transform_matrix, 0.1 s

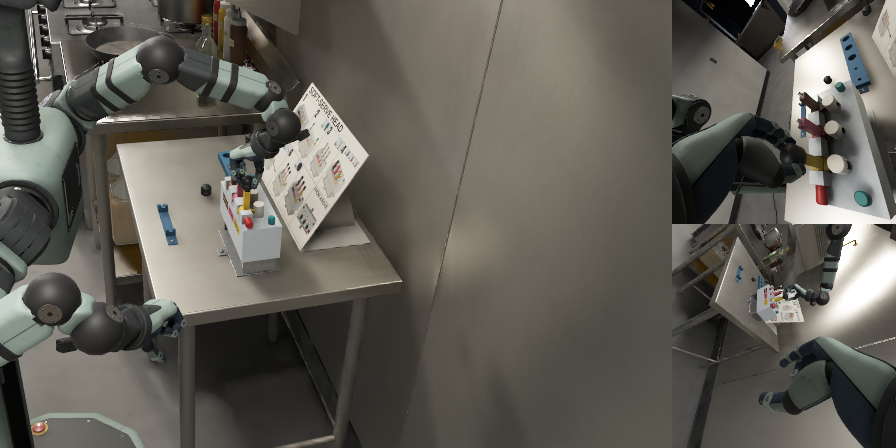R 341 -383 1118, 34 16 -93, 30 91 27, 28, tips 13 11 104, 13 67 106, 5 37 62, -8 34 55. L 465 174 1085, 0 0 -100, 79 -61 0, 22, tips 12 -18 104, 20 -53 105, 5 -52 105, -9 -36 47. Base. Camera 434 -1265 1954, 14 82 -56, 99 -10 10
right matrix: -0.889 0.304 0.342 0.341 0.375 0.913 0.164 -0.383 -0.262 0.274 -0.925 1.118; gripper: 0.028; thumb: 0.013 0.011 0.104; index: 0.013 0.067 0.106; middle: 0.005 0.037 0.062; ring: -0.008 0.034 0.055
left matrix: 0.609 0.793 -0.003 0.465 0.793 -0.609 0.003 0.174 0.001 -0.004 -1.000 1.085; gripper: 0.022; thumb: 0.012 -0.018 0.104; index: 0.020 -0.053 0.105; middle: 0.005 -0.052 0.105; ring: -0.009 -0.036 0.047
base: 0.000 0.000 0.000

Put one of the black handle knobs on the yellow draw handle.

right matrix: -0.889 0.304 0.341 0.341 0.375 0.912 0.164 -0.384 -0.262 0.274 -0.925 1.118; gripper: 0.029; thumb: 0.012 0.011 0.104; index: 0.013 0.067 0.105; middle: 0.005 0.037 0.061
left matrix: 0.609 0.793 -0.005 0.466 0.793 -0.609 0.006 0.172 0.002 -0.008 -1.000 1.085; gripper: 0.007; thumb: 0.014 -0.031 0.102; index: 0.019 -0.046 0.103; middle: 0.005 -0.046 0.103
